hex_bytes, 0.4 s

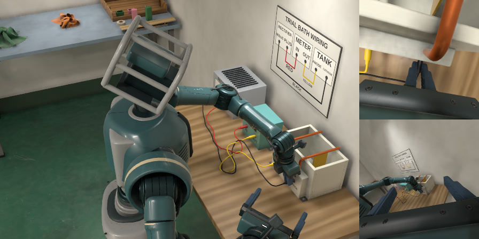R 224 812 756, 52 7 85, 83 16 -53, 110. L 382 1185 1229, 22 97 9, 37 0 -93, 11. Base. Camera 1250, -1 59 81, 100 2 0

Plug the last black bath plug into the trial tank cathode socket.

800800800800800800000870809826800800800FEE800800800
